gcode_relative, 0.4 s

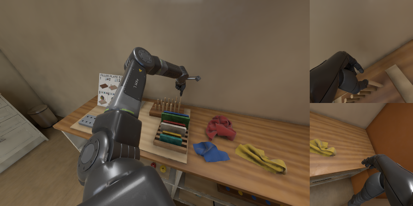R 503 -189 312, 0 0 -100, 100 0 0, 96, tips 15 -12 123, 21 106 124, 4 106 125, -13 107 122, -28 104 102. L 571 576 188, 0 0 -100, -74 -67 0, 10, tips 15 -29 124, 15 -64 126, 7 -44 74, -10 -40 66, -21 -39 60. Base. Head 60 36. Camera 46 77 612, 40 70 -59, 86 -51 -2

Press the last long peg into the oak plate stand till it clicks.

T1 G91 G1 X-1.2 Y-1.7 Z0.3
T2 G91 G1 X-3.8 Y-2.0 Z-16.8 A0.0 B0.0 C0.0 S10.0
